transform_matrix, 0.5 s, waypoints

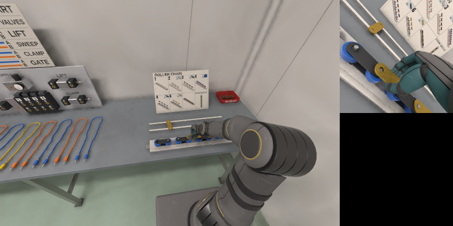R 451 -58 57, 0 0 -100, 100 0 0, 24, tips 13 20 104, 18 57 105, 3 57 106. Base. Head -8 43. Camera 21 147 669, 72 -10 -68, -14 -99 0
matrix: 0.001 1.000 0.004 0.451 1.000 -0.001 0.002 -0.058 0.002 0.004 -1.000 0.057; gripper: 0.024; thumb: 0.013 0.020 0.104; index: 0.018 0.057 0.105; middle: 0.003 0.057 0.106
base: 0.000 0.000 0.000
head: -0.138 0.752

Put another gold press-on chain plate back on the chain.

matrix: -0.009 1.000 0.000 0.449 1.000 0.009 0.008 -0.058 0.008 0.000 -1.000 0.056; gripper: 0.010; thumb: 0.014 0.033 0.101; index: 0.017 0.048 0.103; middle: 0.004 0.053 0.104
